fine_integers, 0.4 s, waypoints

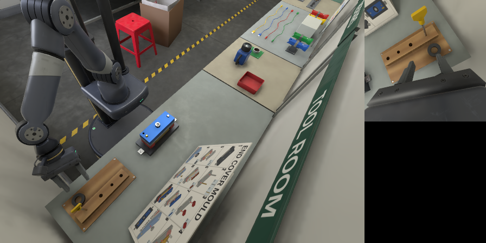R 382 -409 66, 56 -14 -81, -25 -97 -1, 58. Base. Camera 711 -314 721, -26 46 -85, 78 62 9
38153,-40880,6625,29012,-3736,9289,5753,0,0,0

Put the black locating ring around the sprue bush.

38310,-44147,6222,28889,-4013,9253,5753,4,-16,3
